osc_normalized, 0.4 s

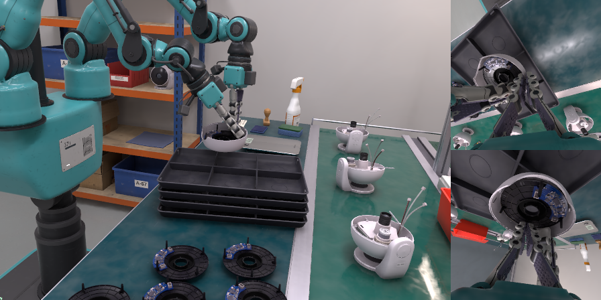R 610 -12 177, 54 32 -78, -49 87 2, 3. L 592 29 182, 0 -9 -100, 21 97 -9, 2. Camera 805 -972 477, -21 91 -34, 97 25 5

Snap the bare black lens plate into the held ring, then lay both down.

[-0.004, 0.004, 0.111, 0.008, -0.001, 0.004, 1.00, 0.000, 0.000, 0.000, 0.000, 0.000, 0.000, 1.00]
